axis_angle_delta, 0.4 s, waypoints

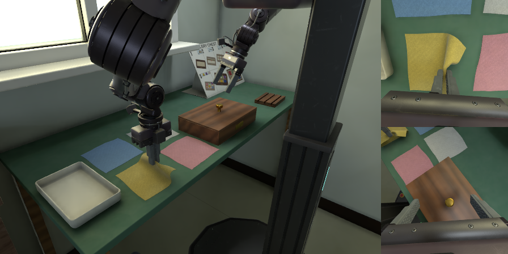R 274 -181 183, 27 38 -88, 82 -57 0, 110. L 271 222 50, 0 0 -100, -16 -99 0, 7. Base. Camera -196 668 482, 53 -72 -45, -81 -59 0

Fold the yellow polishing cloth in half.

right position: 0.0 0.0 0.0; rotation: -0.96 -0.27 -0.03 0.1
left position: 0.4 1.9 1.6; rotation: 0.35 0.91 0.21 0.1; gripper: 0.6
base: 0.0 0.0 0.0
